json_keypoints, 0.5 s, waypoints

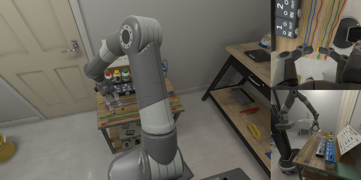R 565 9 929, -5 -22 -97, -100 6 4, 15, tips 0 -20 158, 30 125 157, 0 18 160, -30 125 157. Base. Head -28 50. Camera 8 122 1665, 57 -30 -77, -46 -89 0
{"arm": {"points": [570.2, 35.6, 1045.8, 582.2, 8.5, 928.2, 547.0, 10.5, 929.4], "thumb": [0.0, -20.5, 157.7], "index": [30.3, 124.7, 157.0], "middle": [0.0, 18.1, 159.5], "ring": [-30.3, 124.6, 156.7]}, "base": [0.0, 0.0, 0.000], "head": [-0.480, 0.878]}

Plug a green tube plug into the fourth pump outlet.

{"arm": {"points": [541.3, 103.3, 997.5, 555.8, 115.5, 877.7, 522.0, 123.8, 879.5], "thumb": [0.0, -20.0, 157.5], "index": [30.3, 124.7, 157.1], "middle": [0.0, 18.8, 159.4], "ring": [-30.3, 125.2, 156.5]}}
